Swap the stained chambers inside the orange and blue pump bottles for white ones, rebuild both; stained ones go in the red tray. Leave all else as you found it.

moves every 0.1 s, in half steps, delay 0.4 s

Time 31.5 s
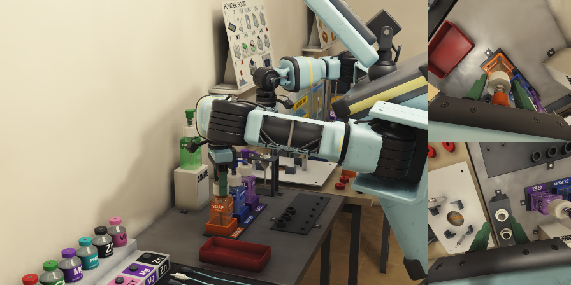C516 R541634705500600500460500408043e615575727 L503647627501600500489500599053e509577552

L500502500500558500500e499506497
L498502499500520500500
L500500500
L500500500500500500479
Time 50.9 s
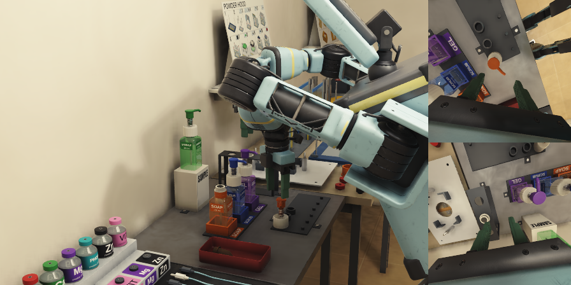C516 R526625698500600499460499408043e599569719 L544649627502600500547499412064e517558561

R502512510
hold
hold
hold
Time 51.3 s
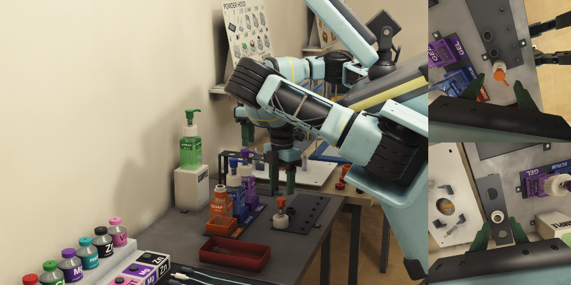C516 R527635709500600499460499408042e603574722 L546650633500600499555499417064e521559569

L500512500
L498530499500500500497
L498556499e500524518
L500578500
L500588500502498501497
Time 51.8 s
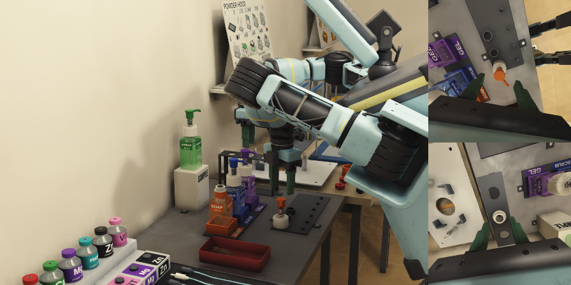C516 R527636710500600500460499408042e603575722 L546650633500600500555500416064e521559569

L500588500502498501495
L500566500500500500500
L500542500
L499518502
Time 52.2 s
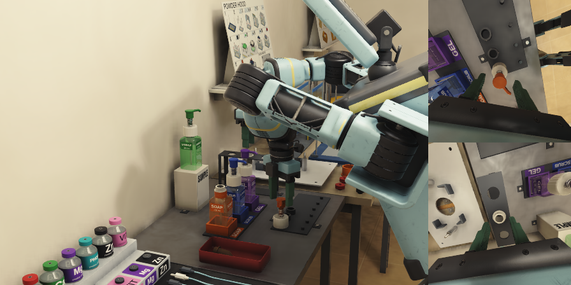C516 R527636710500600500460500408042e603575722 L546661633500600499555499416061e520564573

hold
hold
L500498500500500500477
hold
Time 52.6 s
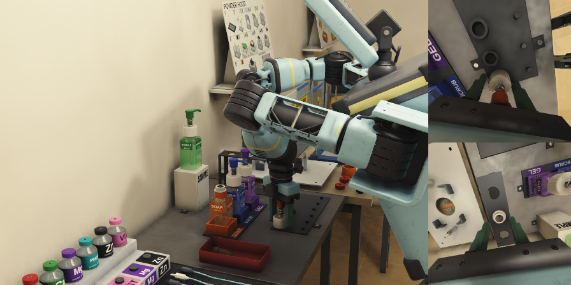C516 R527636710500600500460500408042e603575722 L546675633500600500555500417056e520574576

hold
hold
hold
hold
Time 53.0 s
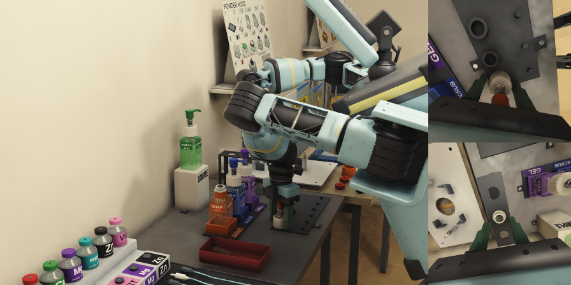C516 R527636710500600500460500408042e603575722 L546676633500600500555500417055e520574577

L500488500500492500500e503484499
L500470500500482500500
L501444498500478500500
L500424500500478500500
R500500500 L500406500500480500500e504440473
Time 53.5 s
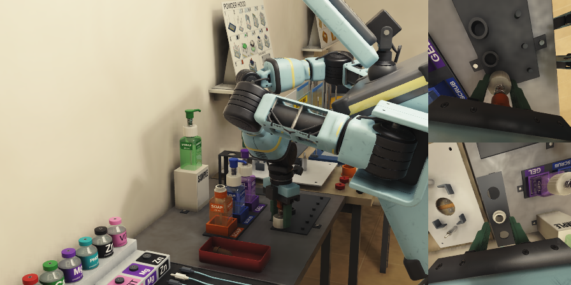C516 R527636710500600500460500408042e603575722 L546676633500600500555500417043e520574577

L498396499500480500500e508436470
L495390497500478500500e509436464
L487396496498478499500e506446461
L462404492498478499500e502456456
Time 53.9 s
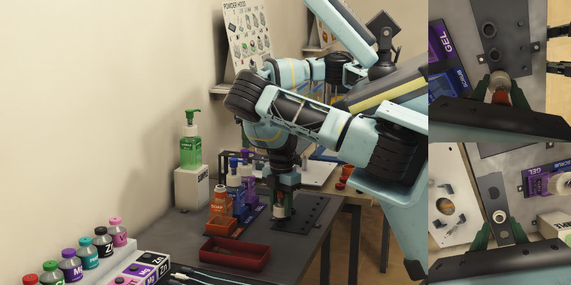C516 R527636710500600500460499408042e603575722 L546665633500600500567500426043e520566574

L436418489500480500500e495468451
L414442484500480500500e487486449
L402462482500478500500e485498454
L396472480500478500500e484506461
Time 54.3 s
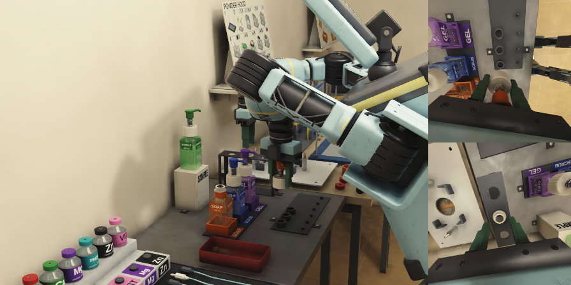C516 R527636710500600500460500408042e603575722 L545642632500600500578500437043e522553566

L396474480500478500500e486506466
L401476480500480500500e488508474
L410478482499480502500
L435484488499478502500
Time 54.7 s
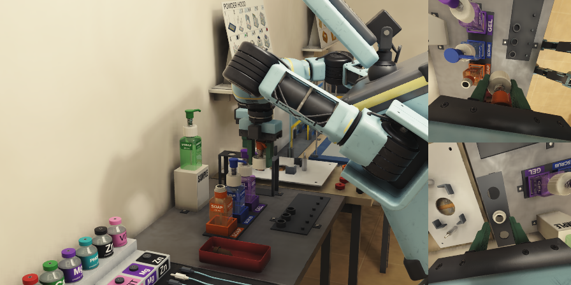C516 R527636710500600500460499408042e603575722 L528628629500600500587500450043e520549556

L461488494499480502500
L482496496500488500500
hold
hold
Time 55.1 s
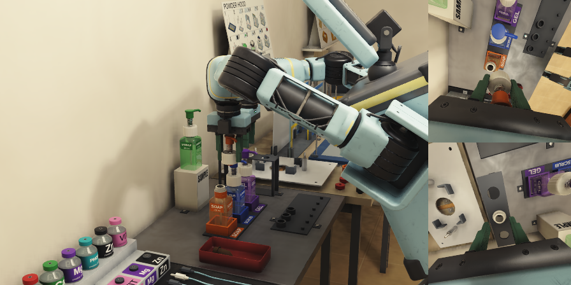C516 R527637710500600500460500408042e603575722 L507623625500600500593500464043e517551550

hold
hold
hold
L501500503
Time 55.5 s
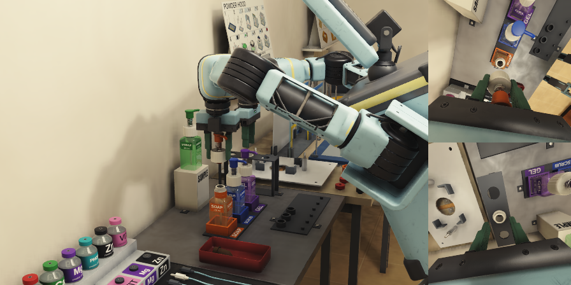C516 R527636710500600500460499408042e603575722 L502621624500600500596500474043e517551549

hold
L502500501
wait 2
L500512504
L500528509
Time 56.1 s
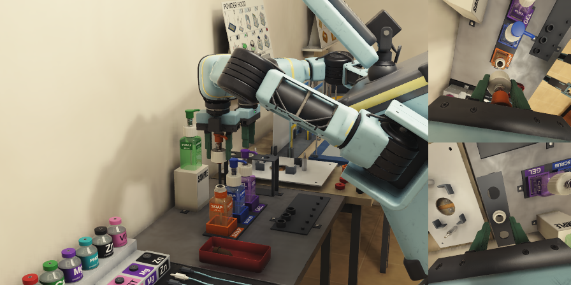C516 R527636710500600500460500408042e603575722 L502622624500600500596500473043e517551549

L502554514
L504572515e492530525
L504576511e492530521
L500564504e492528516
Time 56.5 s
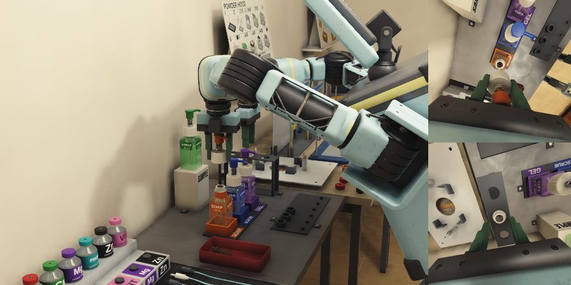C516 R527636710500600500460500408042e603575722 L502623625500600500596500473043e517552550

L500552500
L500538500
L500522500
L502516501
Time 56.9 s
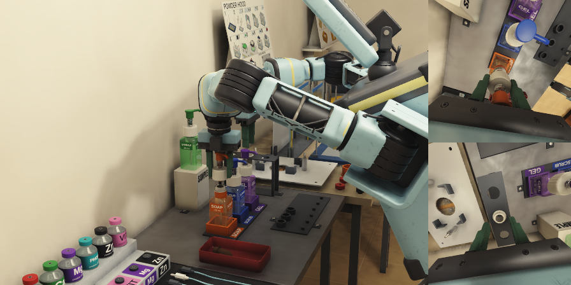C516 R527636710500600500460499408042e603575722 L503638627500600500596500473043e515558554

L503512499
L501512498
hold
hold
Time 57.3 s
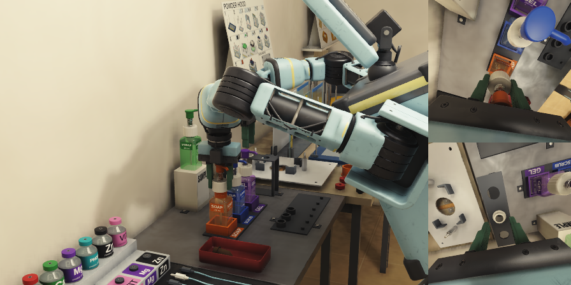C516 R527636710500600500460500408042e603575722 L502645627500600500596500473043e514562555

L498502499499544502504
L500502500499590502500e493518496
L498502499500608500500
L498502499502610501500e492518494
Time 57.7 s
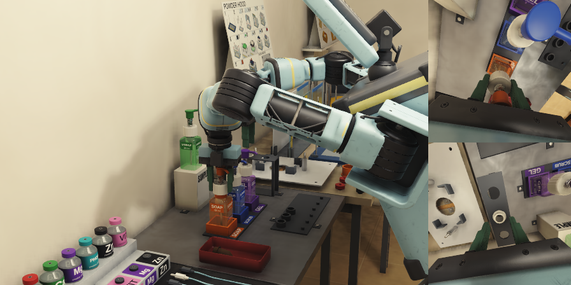C516 R527636710500600500460499408042e603575722 L503646627500600500596500473043e513563556

L498502499502610501500
L498502499501610503500
L498502499501610503500e494518495
L497502501501610503500
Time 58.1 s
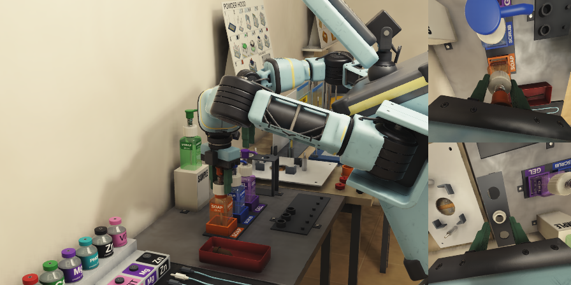C516 R527636710500600500460499408042e603575722 L503647627500600500563500422043e512566555

L497502501501610503500e496510498
L497502501501610503500
L497502501501608503500
L498502499502610501500e496514496
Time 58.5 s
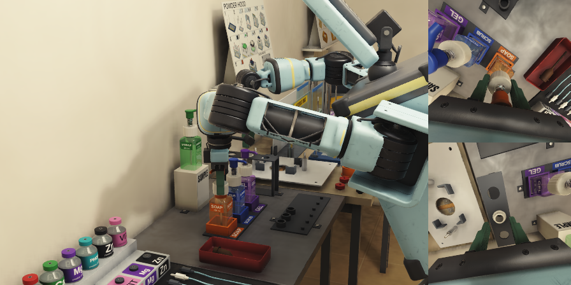C516 R527637710500600500460500408042e603575722 L503647627500600500487500401043e511570553

L497502501502610501500
L499502502501610503500e497512496
L499502502501608503500
L500502500502610501500e497510496
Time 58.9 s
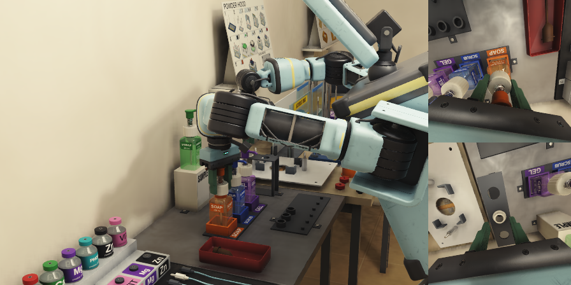C516 R527636710500600500460499408042e603575722 L503647627500600500419500441043e510573552

L500502500502610501500
L500502500502610501500e498506499
L499502502502610501500
L499502502500610500500
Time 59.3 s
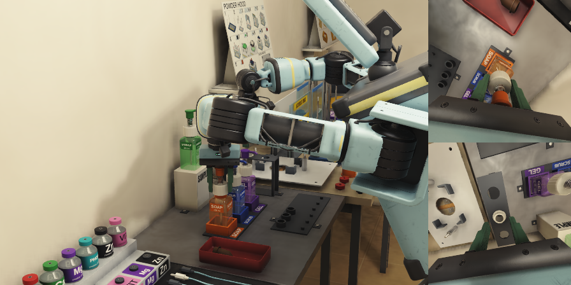C516 R527636710500600500460499408042e603575722 L503647627500600499402500517043e509576552

L500502500500608500500e498512499
L500502500502610501500
L500502500502612501500e498508499
L500502500500610500500
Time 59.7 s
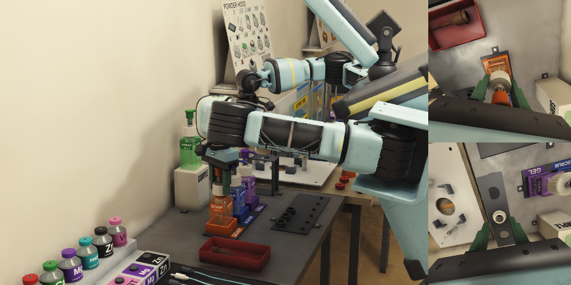C516 R527636710500600500460500408042e603575722 L503647627500600500445500584043e509578551

L500502500500608500500e499508497
L498502499502610501500
L498502499502610501500e499504497
L498502499499602502510
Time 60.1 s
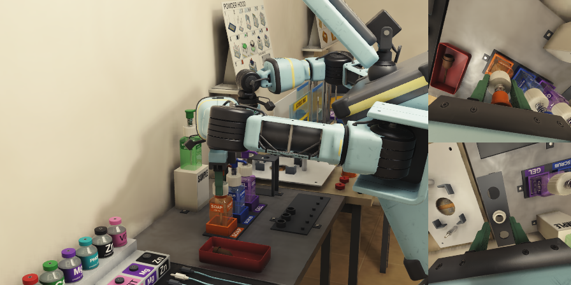C516 R527636710500600500460500408042e603575722 L503647627500600500523500597043e508580551

L500502500499564502500
L500502500500524500500
hold
L501502498499492502500
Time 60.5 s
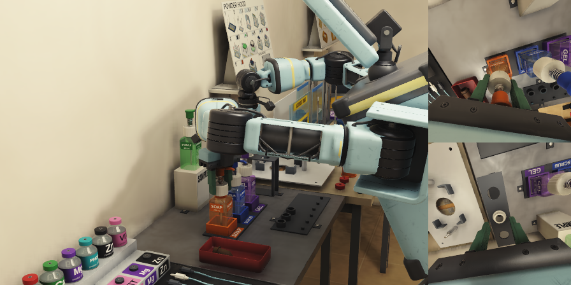C516 R527636710500600500460499408042e603575722 L503647627500600501586499551043e508582550

L500502500499454502500
L500500500500412500500e501490503
L500500500501392498500
L500500500501390498500e501490503
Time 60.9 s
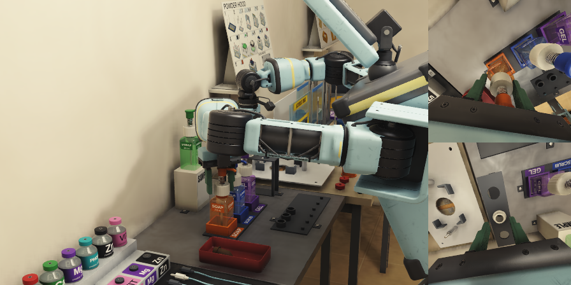C516 R527636710500600500460499408042e603575722 L503647627500600500594499534053e508582550

L500500500498390499500
L500498500498390499500
L500500500500392500500e502488501
L500500500500390500500
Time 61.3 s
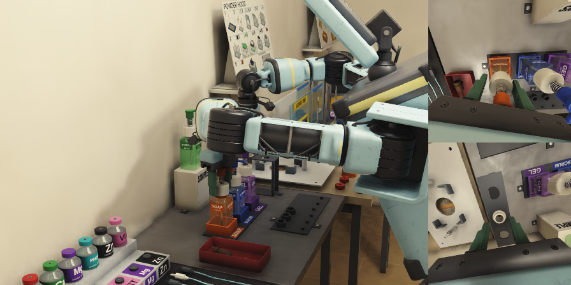C516 R527636710500600500460500408042e603575722 L503648627500600500556500583053e508581550

L500500500501390498500
L500500500499388497500e502492505
L500500500499388497500
L500500500500390500500e503484504
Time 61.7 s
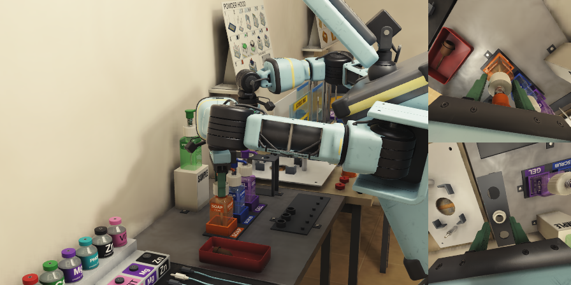C516 R527636710500600500460500408042e603575722 L503648627499600500479500598053e508579551

L500500500500390500500
L500498500498390499500
L500500500501390498500e502490501
L500502500501388498500
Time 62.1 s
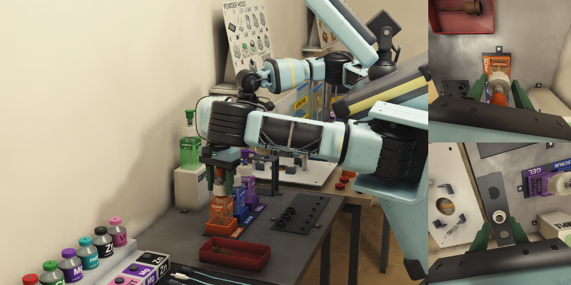C516 R527636710500600500460500408042e603575722 L503648627500600500414500551053e509578551

L500500500501388498500e504484506
L502500501498390499500
L502498501498388499500
L502502501499388497500e504486506
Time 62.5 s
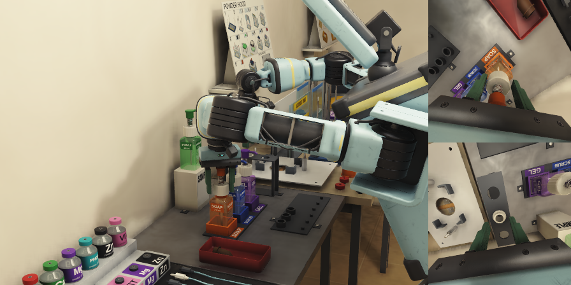C516 R527636710500600500460499408042e603575722 L503648627500600500404500472053e509575552

L498500499500390500500
L498500499500390500500
L500500500501390498500e504486504
L500500500501390498500
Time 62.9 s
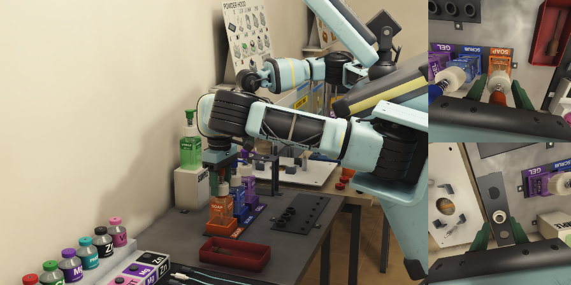C516 R527636710500600500460499408042e603575722 L503648627500600500455500411053e510573553

L502498501500390500500
L502500501498388499500e509480509
L500500500499388497500
L500500500500396500500e508482511
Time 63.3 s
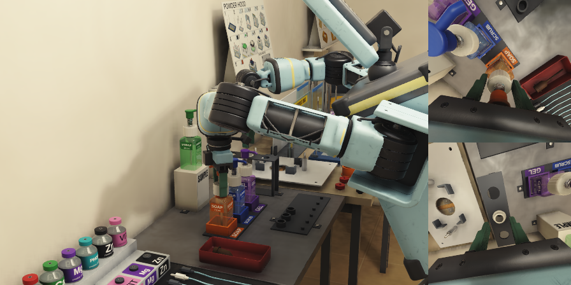C516 R527636710500600500460500408042e603575722 L503648627500600500534500406053e511569554

L500500500500436500500
hold
hold
L500500500500500500483
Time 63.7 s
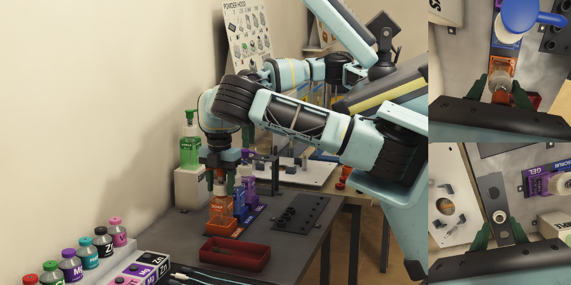C516 R527636710500600500460499408042e603575722 L503648627500600500592500460053e512566555

hold
hold
hold
hold
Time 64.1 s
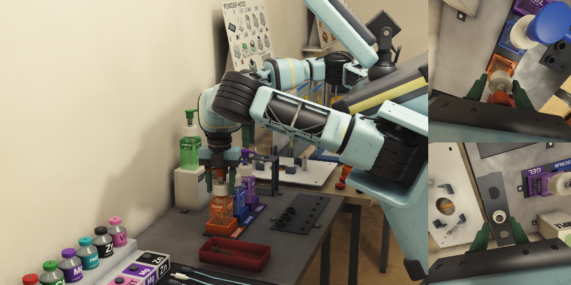C516 R527636710500600500460500408042e603575722 L503648627500600500598500478053e513564556

hold
L500500500500546500500e498504499
L500500500500592500500
L498500499500610500500
L498500499502610501500e493516492
L498500499501610503500
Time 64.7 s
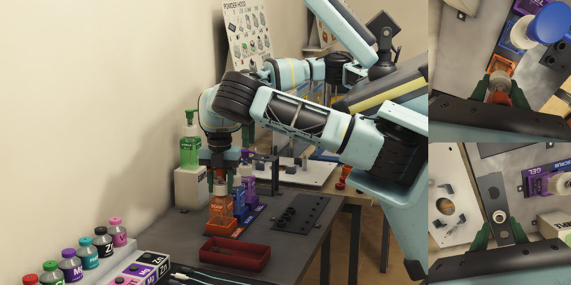C516 R527636710500600500460500408042e603575722 L503648627500600500598500478043e513564556

L500500500501612503500
L500500500499612502500e494518495
L498500499499610502500
L498500499499612502500e497510496
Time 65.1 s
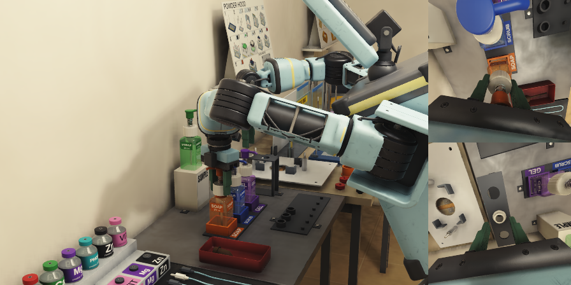C516 R527636710500600500460500408042e603575722 L503648627501600500558500419043e512568554

L499502497499612502500
L499502497499610502500
L499502497499610502500e497512501
L500500500499612502500
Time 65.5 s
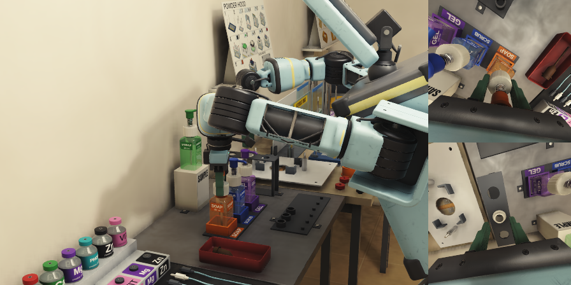C516 R527636710500600500460499408042e603575722 L503648627500600500480500402043e510572553

L500500500499612502500
L498500499499612502500e498510499
L498500499501612503500
L498500499501610503500e498508499
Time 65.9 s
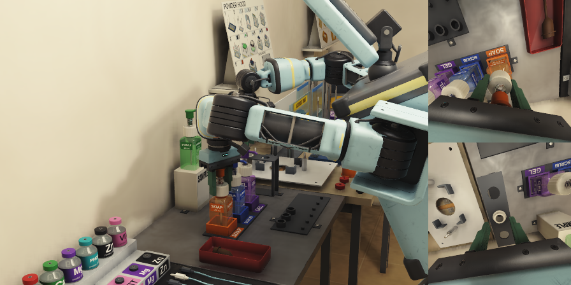C516 R527636710500600500460499408042e603575722 L503648627500600501415501447043e509575552

L498500499501612503500
L498500499501612503500e499504502
L498500499501610503500
L500500500501610503500
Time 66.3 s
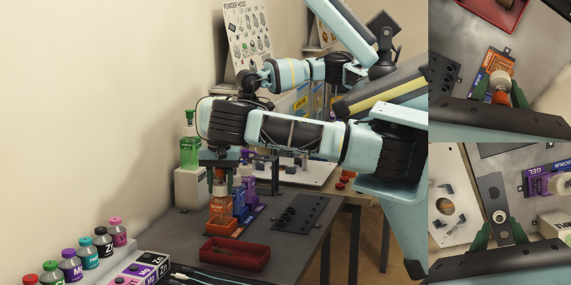C516 R527637710500600500460500408042e603575722 L503648627501600500403501526043e509577551

L499500502501610503500e499508502
L499500502501612503500
L500500500501610503500e499504497
L500500500502612501500
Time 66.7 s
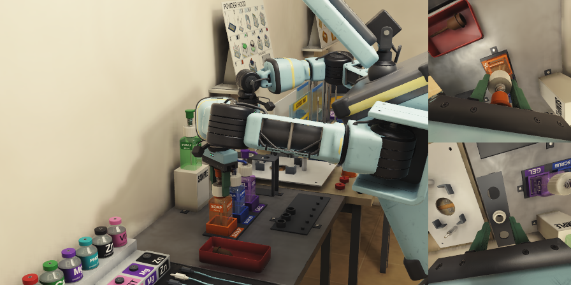C516 R527636710500600500460499408042e603575722 L503648627501600500453500588043e508579551

L500500500502612501500e499502497
L498502499501610503500
L500500500501604503510
L498500499499566502500
